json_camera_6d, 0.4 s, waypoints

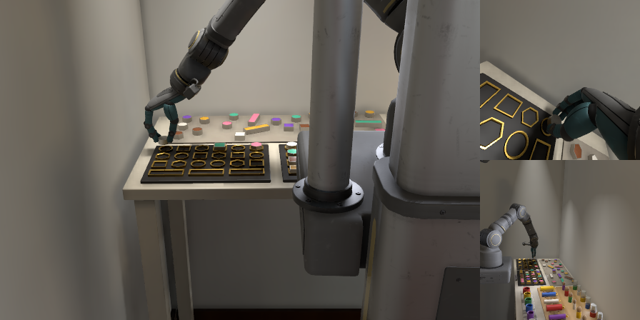R -162 -49 1048, 2 91 42, -96 -10 26, 17, tips 13 25 105, 18 54 105, 3 55 105. Base. Camera 430, -2 -91 -42
{"arm": {"position": [-0.162, -0.049, 1.048], "rotation": [-0.281, 0.406, -0.869, -0.960, -0.101, 0.263], "gripper": 0.017, "thumb": [0.013, 0.025, 0.105], "index": [0.018, 0.054, 0.105], "middle": [0.003, 0.055, 0.105]}, "base": [0.000, 0.000, 0.000]}

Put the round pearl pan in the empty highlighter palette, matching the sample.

{"arm": {"position": [-0.161, -0.041, 1.051], "rotation": [-0.281, 0.406, -0.869, -0.960, -0.101, 0.263], "gripper": 0.002, "thumb": [0.015, 0.037, 0.102], "index": [0.017, 0.047, 0.103], "middle": [0.003, 0.051, 0.104]}, "base": [0.000, 0.000, 0.000]}
